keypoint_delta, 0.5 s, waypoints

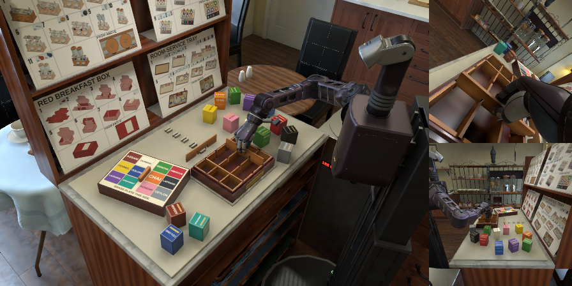R 145 915 1059, -6 100 -4, -67 -7 -74, 0, tips 13 32 104, 20 45 105, 6 45 105, -8 36 47, -18 35 43. Base. Camera 994, 2 64 77, 100 -3 0

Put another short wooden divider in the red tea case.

R500513500498500497504501503t501513495i498493497m499493496r500500500l501499501 B500500500
